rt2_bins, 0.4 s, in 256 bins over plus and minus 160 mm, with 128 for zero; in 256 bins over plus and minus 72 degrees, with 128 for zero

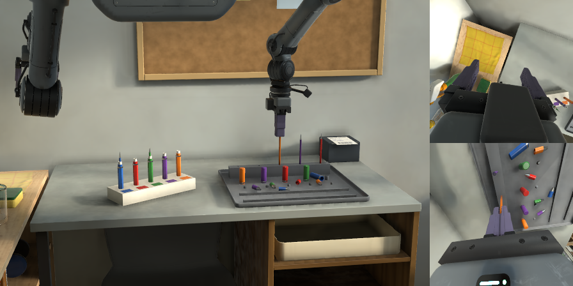R 471 -397 150, 0 0 -100, -100 0 0, 5. L 466 368 326, 40 18 -90, 17 -98 -12, 94. Base. Camera -1459 81 579, 96 -13 -23, -14 -99 0

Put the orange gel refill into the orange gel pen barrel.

0 120 180 158 128 128 128 243 128 128 128 128 128 128 0 128 128 128
